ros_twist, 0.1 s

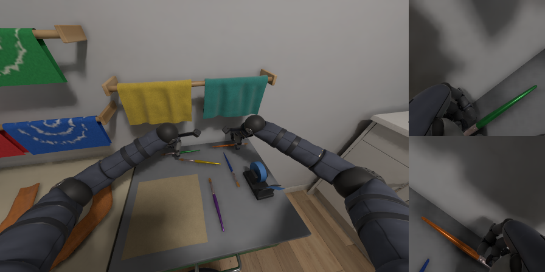R 654 -156 837, 0 0 -100, 99 15 0, 13, tips 18 27 106, 18 67 108, 6 44 75, -10 41 66, -22 39 59. L 607 126 838, 0 0 -100, -99 -15 0, 11, tips 17 -28 106, 17 -66 108, 6 -43 74, -10 -40 66, -22 -39 59. Base. Head 0 39. Camera 136 0 1316, 78 0 -63, 0 -100 0

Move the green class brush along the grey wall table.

right_twist: {linear: {x: 0.000, y: 0.000, z: 0.000}, angular: {x: 0.00, y: 0.00, z: 0.00}}
right_gripper: {position: 0.013}
right_thumb: {thumb_x: 0.000, thumb_y: 0.000, thumb_z: 0.000}
right_index: {index_x: 0.000, index_y: 0.000, index_z: 0.000}
right_middle: {middle_x: 0.000, middle_y: 0.000, middle_z: 0.000}
right_ring: {ring_x: 0.000, ring_y: 0.000, ring_z: 0.000}
right_little: {little_x: 0.000, little_y: 0.000, little_z: 0.000}
left_twist: {linear: {x: 0.000, y: 0.000, z: 0.000}, angular: {x: 0.00, y: 0.00, z: 0.00}}
left_gripper: {position: 0.013}
left_thumb: {thumb_x: 0.003, thumb_y: 0.012, thumb_z: 0.016}
left_index: {index_x: -0.004, index_y: -0.020, index_z: 0.030}
left_middle: {middle_x: 0.000, middle_y: 0.000, middle_z: 0.000}
left_ring: {ring_x: 0.000, ring_y: 0.000, ring_z: 0.000}
left_little: {little_x: 0.000, little_y: 0.000, little_z: 0.000}
cmd_vel: {linear: {x: 0.000, y: 0.000}, angular: {z: 0.00}}
head: {pan: 0.00, tilt: 0.00}
